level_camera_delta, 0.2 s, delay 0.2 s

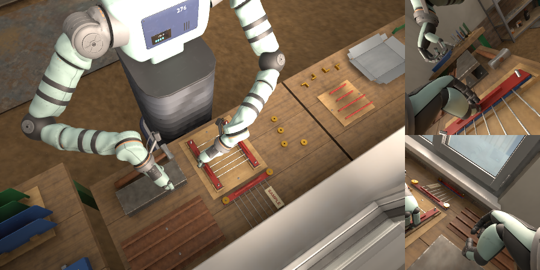R -111 872 247, 21 97 13, 53 0 -85, 4, tips 15 27 90, 15 52 92, 6 36 62. L 3 967 345, -13 99 -2, 79 12 60, 1, tips 11 -31 104, 17 -44 105, 4 -45 105. Base. Camera 1001, 0 90 43, 100 0 0

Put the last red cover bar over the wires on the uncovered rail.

R500500500500500500499t500500500i500500500m500500500 L500500500500500500507t500504500i500496500m500496501 B500500500
